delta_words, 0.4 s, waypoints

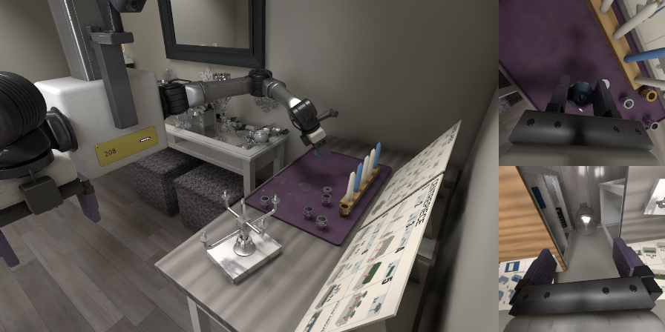R -282 261 298, 0 100 0, 62 0 79, 94. L 262 452 934, 49 86 9, 19 0 -98, 40. Base. Camera 593, -1 48 88, 100 2 0

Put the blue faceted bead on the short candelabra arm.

R right 0 L left 91 up 54 near 111 cw 3 close 10
